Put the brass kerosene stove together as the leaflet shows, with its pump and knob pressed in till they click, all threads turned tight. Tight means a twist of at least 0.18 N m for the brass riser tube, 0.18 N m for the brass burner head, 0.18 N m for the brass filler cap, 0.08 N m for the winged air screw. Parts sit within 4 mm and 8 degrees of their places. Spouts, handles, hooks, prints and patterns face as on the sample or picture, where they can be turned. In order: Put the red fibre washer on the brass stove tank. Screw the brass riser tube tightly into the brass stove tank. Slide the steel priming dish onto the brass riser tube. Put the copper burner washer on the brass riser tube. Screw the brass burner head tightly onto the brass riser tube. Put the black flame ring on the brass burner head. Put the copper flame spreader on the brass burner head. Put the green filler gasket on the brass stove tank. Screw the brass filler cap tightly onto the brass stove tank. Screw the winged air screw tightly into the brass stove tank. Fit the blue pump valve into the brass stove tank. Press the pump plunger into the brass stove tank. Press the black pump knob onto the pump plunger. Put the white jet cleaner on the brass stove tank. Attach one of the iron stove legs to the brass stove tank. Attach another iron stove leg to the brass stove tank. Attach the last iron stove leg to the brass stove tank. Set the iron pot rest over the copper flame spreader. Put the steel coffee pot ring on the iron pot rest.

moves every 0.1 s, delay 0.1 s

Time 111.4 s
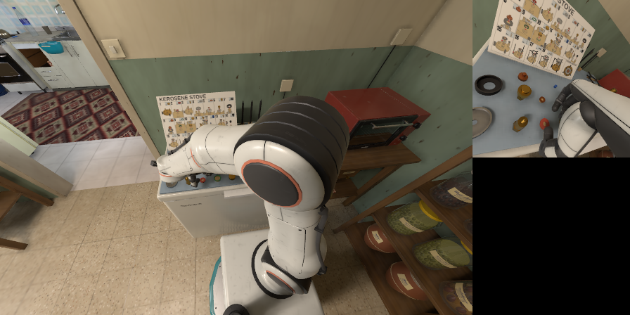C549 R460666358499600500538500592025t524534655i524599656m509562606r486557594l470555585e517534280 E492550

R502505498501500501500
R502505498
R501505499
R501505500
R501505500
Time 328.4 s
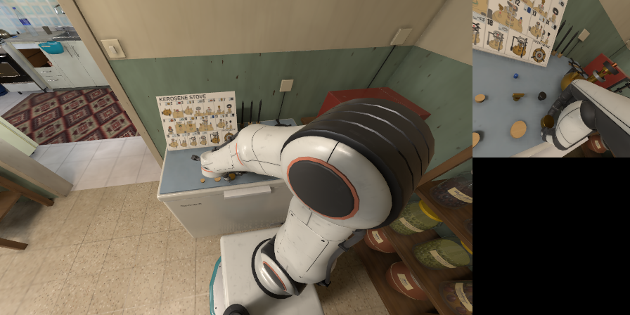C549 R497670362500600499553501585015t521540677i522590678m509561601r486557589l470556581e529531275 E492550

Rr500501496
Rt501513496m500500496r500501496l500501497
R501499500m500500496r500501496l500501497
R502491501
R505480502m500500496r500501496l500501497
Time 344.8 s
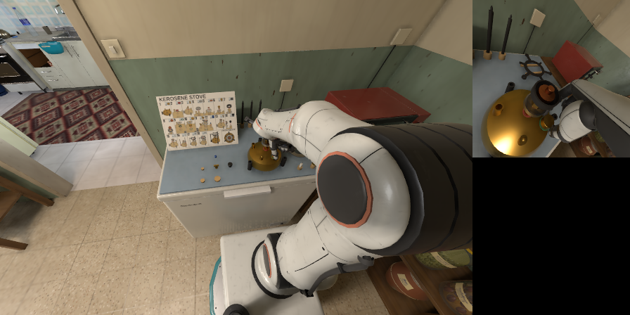C549 R552648381500600500577500563002t502550676i541583679m510563599r486559588l469558580e536531267 E492550

Rt510502499i493496498
Rt512502499i491496498
Rt514503498i490495497
Rt514504498i490494497
R500500499t513506498i491493497
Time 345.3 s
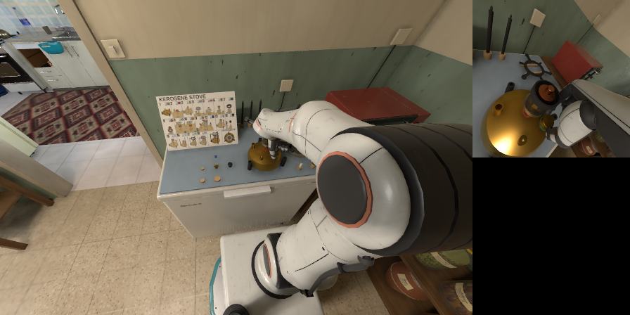C549 R552648381500600500577500563013t513543676i529591679m510563599r486559588l469558580e535531267 E492550

Rt511507498i493491498
Rt507499500i496499500
Rt504497500i498501500
Rt502495500i499503500
Rt498496500i502503499
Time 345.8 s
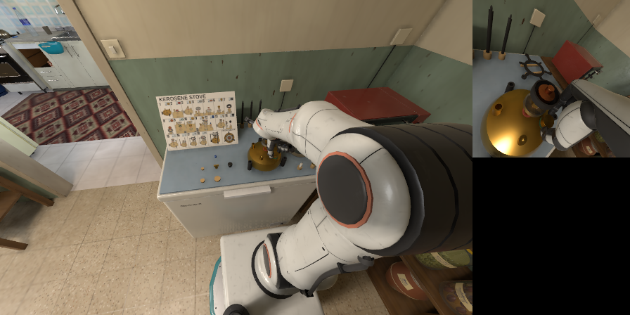C549 R552648381500600500577500563019t523539676i521594679m510563599r486559588l469558580e536531267 E492550

Rt489499500i509501500
Rt481505500i517496500
Rt479510500i520490500
Rt486511499i514489499
Rt496510500i504490499
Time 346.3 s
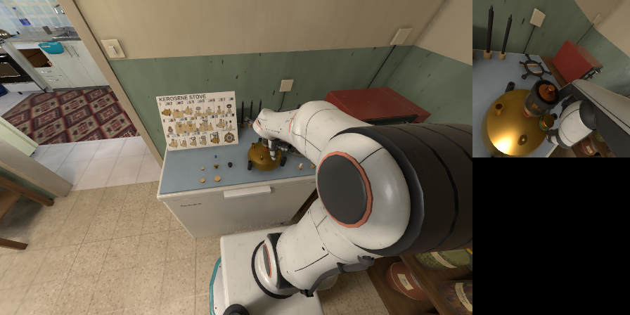C549 R552648381500600500577500563009t500544676i543587679m510563599r486559588l469558580e536531267 E492550

Rt505510499i496490498
Rt508509499i494491498
Rt508505500i495494499
Rt508503500i494495498
Rt509502500i493496498
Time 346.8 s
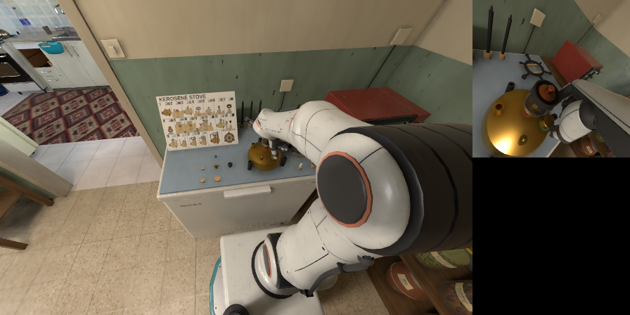C549 R552648381500600500577500563003t503549676i540584679m510563599r486559588l469558580e536531267 E492550

Rt511502499i492496497
Rt513502498i491496497
Rt514503498i490495497
Rt514505498i490493498
Rt513507498i492491498
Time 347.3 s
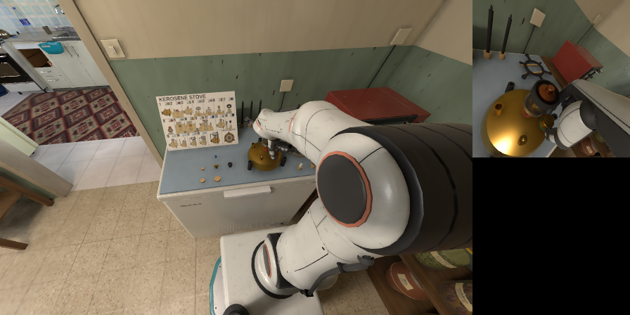C549 R552648381500600500577500563014t515542676i527591679m510563599r486559588l469558580e535531267 E492550

hold
Rt504498500i497500500
Rt502495500i499503500
Rt500495500i499503499
Rt493497500i506502499
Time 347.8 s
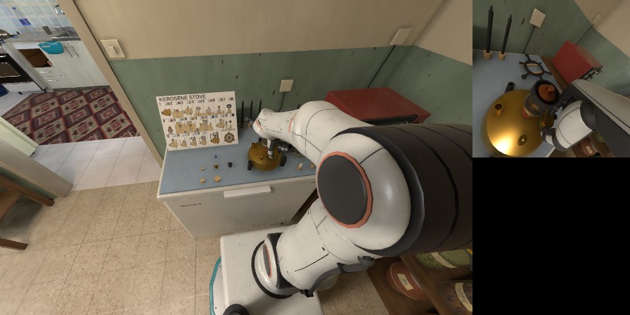C549 R552648381500600500577500563020t523537676i521595679m510563599r486559588l469558580e536531267 E492550

Rt484502500i514498500
Rt479508500i520492500
Rt482511500i517490500
Rt492511499i508490499
Rt502510500i499490499
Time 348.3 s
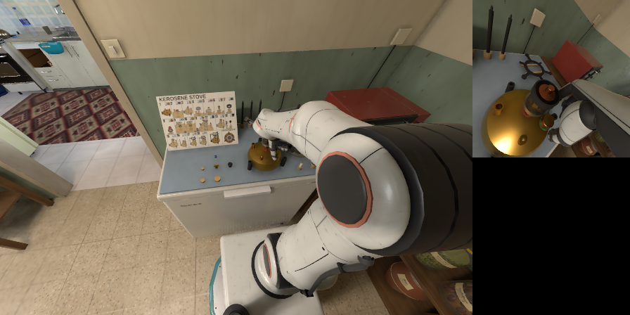C549 R552648381500600500577500563007t499546676i544586679m510563599r486559588l469558580e536531267 E492550

Rt507510499i494490498
Rt508506500
Rt508504500i495494498
Rt509503500i494495498
Rt510502499i492496498
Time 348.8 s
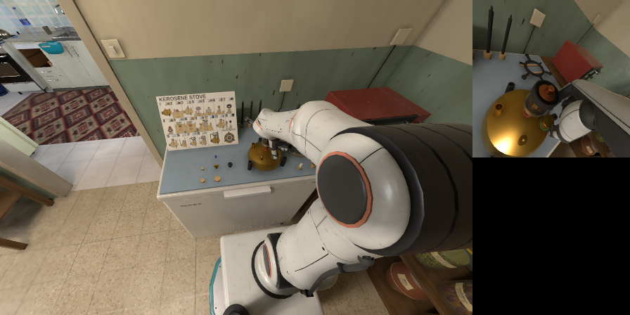C549 R552648381500600500577500563003t503549676i540584679m510563599r486559588l469558580e536531267 E492550

Rt513502499i491496498
Rt514503498i490496497
Rt514504498i490494497
Rt513506498i491493497
Rt511508498i494491498
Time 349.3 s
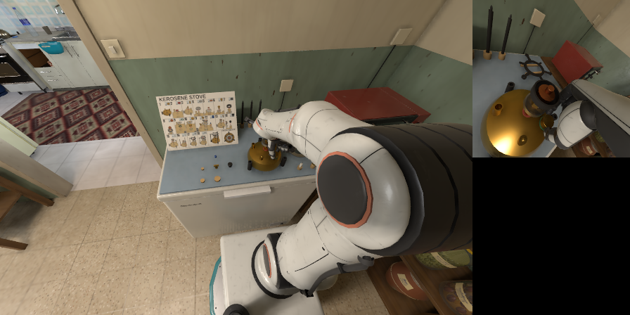C549 R552648381500600500577500563015t517541676i525592679m510563599r486559588l469558580e535531267 E492550

Rt506499500i496500500
Rt503496500i498502500
Rt501495500i499503500
R500500500t497496499i503502499
Rt488500500i512499500
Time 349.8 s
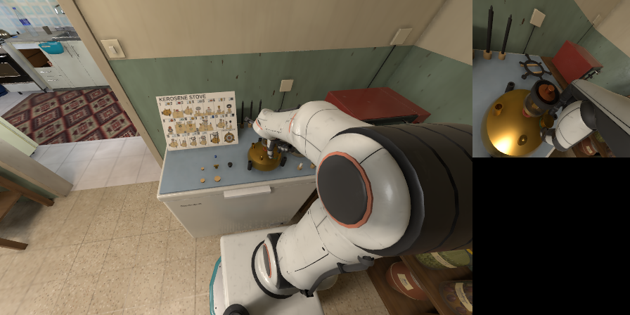C549 R552648381500600500577500563021t522537676i521595679m510563599r486559588l469558580e536531267 E492550

Rt480506500i518494500
Rt479511500i519490500
Rt488511499i511490499
Rt498510500i502491499
Rt506510499i495491498
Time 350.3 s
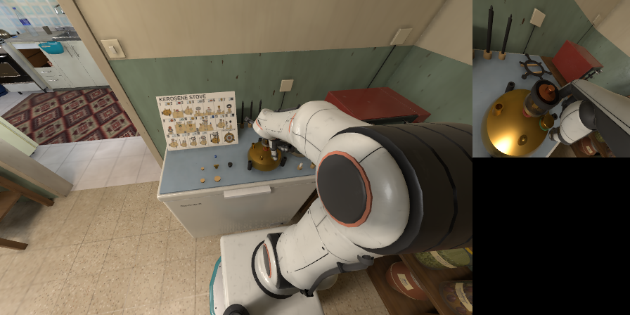C549 R552648381500600500577500563004t500548676i543584679m510563599r486559588l469558580e536531267 E492550

Rt508509499i494491498
Rt508504500i495494499
Rt509503500i495495498
Rt510502500i493496498
Rt512502499i492496497
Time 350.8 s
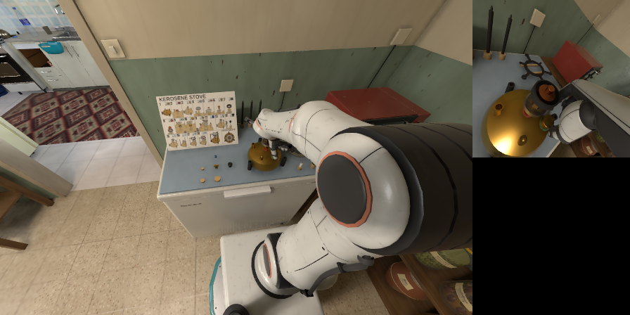C549 R552648381500600500577500563005t504548676i538585679m510563599r486559588l469558580e536531267 E492550

Rt513503498i490496497
R500500499t514504498i490494497
Rt513506498i490493498
Rt512507498i493491498
Rt509508498
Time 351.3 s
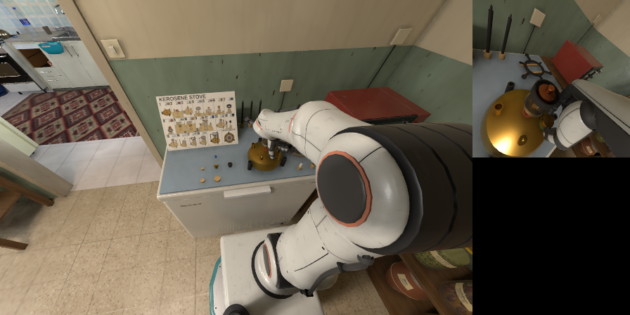C549 R552649381500600500577500563015t519541677i523592679m510563599r486559588l469558580e536531267 E492550

Rt504498500i498501500
Rt502495500i499504500
Rt500495500i501504500
Rt492498500i508501500
Rt483503500i516496500
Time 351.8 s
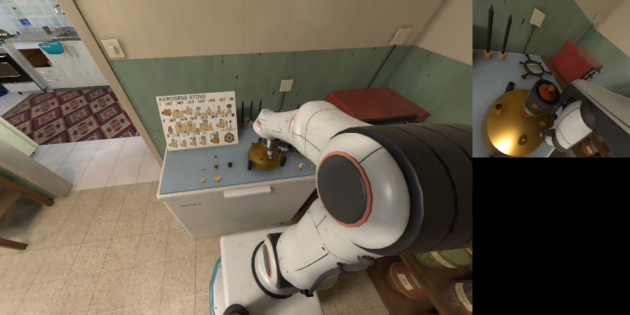C549 R552648381500600500577500563022t521536677i523596679m510563599r486559588l469558580e536531267 E492550

Rt478509500i519491500
Rt484511499i515489499
Rt494511500i506490499
Rt504510499i498490498
Rt508510499i494491498
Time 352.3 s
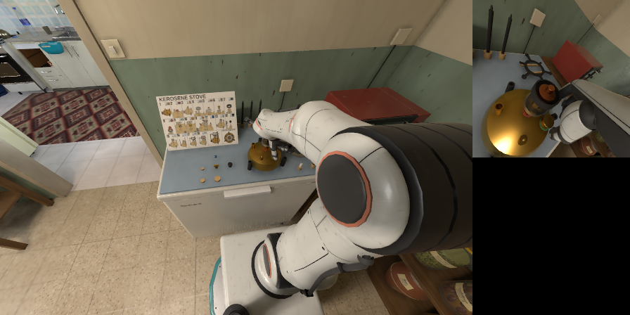C549 R552648381500600500577500563002t501550676i543583679m510563599r486559588l469558580e536531267 E492550

Rt508505500
Rt508504500i495494498
Rt509502500i494495498
Rt511502499i492496498
Rt513502499i490496498
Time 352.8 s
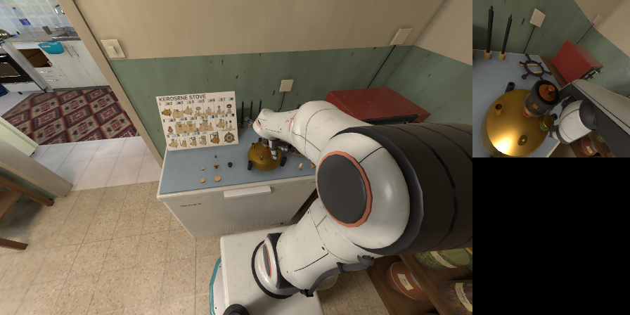C549 R552648381500600500577500563006t505547676i538586679m510563599r486559588l469558580e536531267 E492550

Rt514503498i490495497
R500500499t514505498i490494497
Rt512507498i491492497
Rt510508498
Rt505499500i496500500
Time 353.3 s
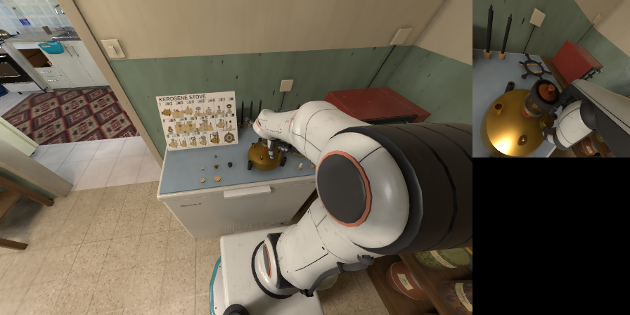C549 R552649381500600500577500563015t520541677i522592679m510563599r486559588l469558580e535531268 E492550

Rt503496500i499503500
Rt501495500i499503500
Rt495496499i505502499
Rt486501500i513499500
Rt479507500i519493500
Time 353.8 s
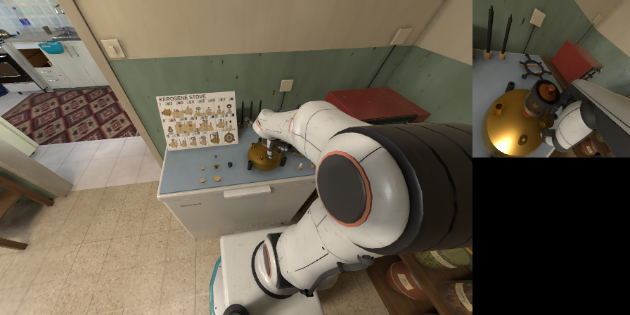C549 R552649381500600500577500563021t517537676i526595679m510563599r486559588l469558580e536531268 E492550

Rt480511500i518490500
Rt490511499i510490499
Rt500510500i500490499
Rt507510499i495490498
Rt509506500i494492498
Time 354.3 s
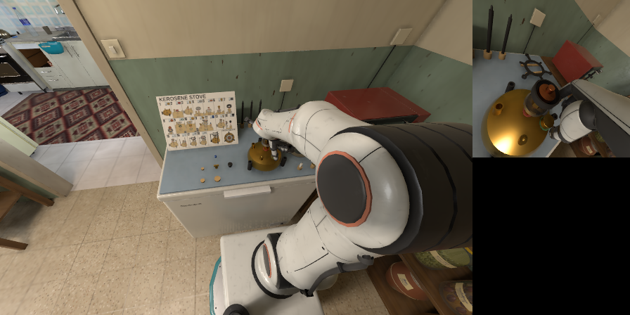C549 R552648381500600500577500563001t501550676i542582679m510563599r486559588l469558580e536531268 E492550

Ri495494498
hold
Rt507504500i495495498
Rt508504499i495495498
Rt509503499i494495498
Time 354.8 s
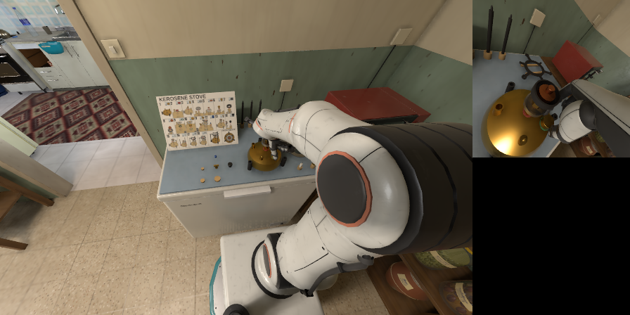C549 R552648381500600500577500563005t504548677i539585679m510563599r486559588l469558580e536531267 E492550

Rt509504499
Rt509504499i495494497
Ri495493497
Rt502499500i498500500
Rt499497500i500501500
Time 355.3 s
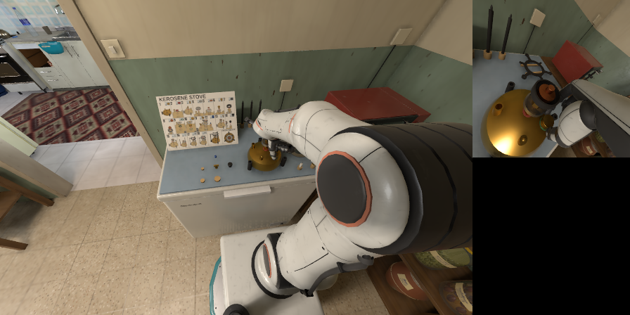C549 R552649381500600500577500563011t509544676i534589679m510563599r486559588l469558580e536531267 E492550

Rt498496500i502503500
Rt497497500i503502499
Rt495500500i505499500
Rt493504500i507496500
Rt492506500i507494500
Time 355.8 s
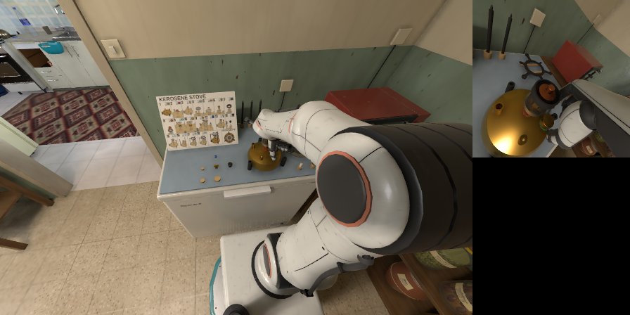C549 R552649381500600500577500563014t503542676i540590679m510563599r486559588l469558580e536531268 E492550

Rt496507500i504494500
Rt501507500i499493499
Rt506509499i495491498
Rt508509499i494490498
Rt508505500i495493498
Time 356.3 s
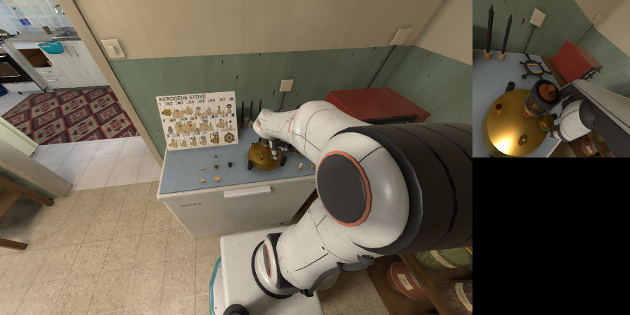C549 R552649381500600500577500563001t501551676i542583679m510563599r486559588l469558580e536531268 E492550

Rt507504500
Ri496494498
hold
Rt506505500
Ri496494498
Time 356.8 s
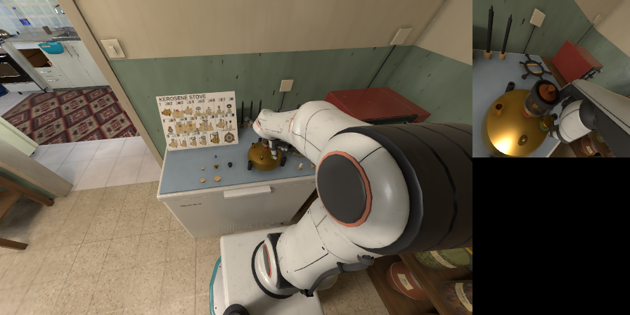C549 R552648381500600500577500563003t503549676i540584679m510563599r486559588l469558580e536531268 E492550

Rt507504500
hold
hold
Rt504506499i498493498
Rt499501500i500497499
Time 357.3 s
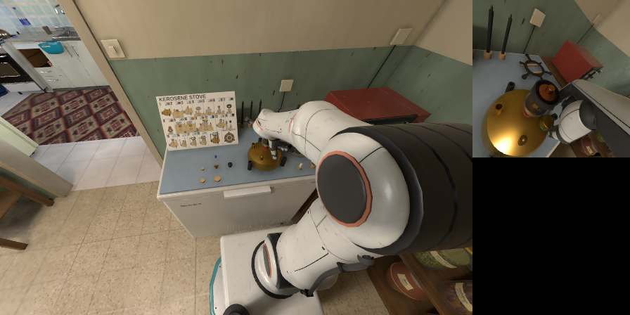C549 R552648381500600500577500563004t504548676i539585679m510563599r486559588l469558580e536531267 E492550

Rt496497499i503502499
Rt497496500i502503500
Rt503493500i496506500
Rt512491500i489508500
Rt518491500i484508500
Rt499500500i501500500
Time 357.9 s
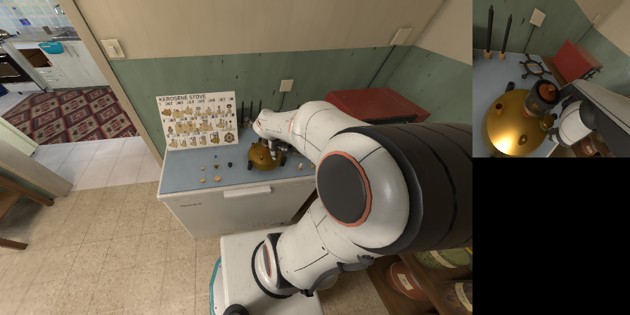C549 R552649381500600500577500563016t509540676i534592679m510563599r486559588l469558580e536531268 E492550

Rt500501501i498500500m500499502r500500501
Rt507499500i495502499m499499507r500498504l501498504
Rr500498505
Rl501498504
R501500500500499500500t502498500i496502500r500500502
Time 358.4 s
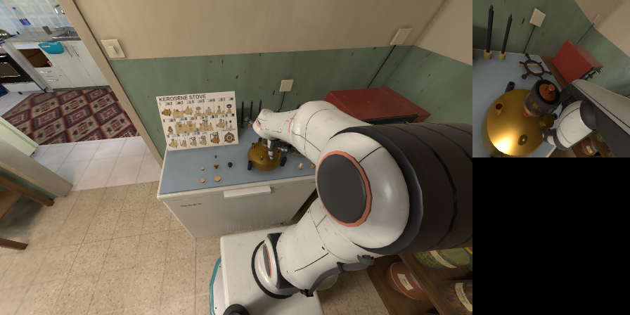C549 R552649381500600500577500563021t520537677i525596678m509562605r486557593l470556583e536531268 E492550

R500501500500496500500t500496500i498504500l500500501
R500502500501494500500i498503500
R500501500501492500500
R501499499500491500500
R501499499500491500500
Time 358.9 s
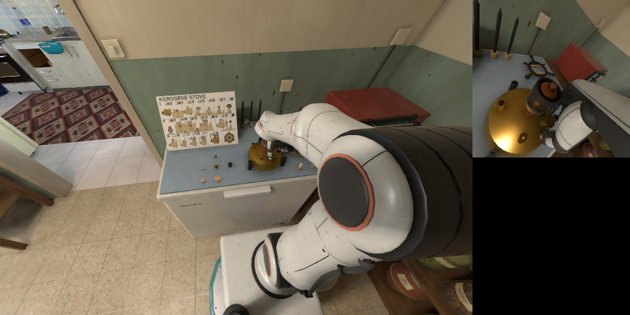C549 R552649381500600500570500571027t521533677i522600678m509562606r486557594l470555584e536531265 E492550

R500500499500491500500
R500500500500490500500
R501499500501492500500
R501499500501496501500
R500499499
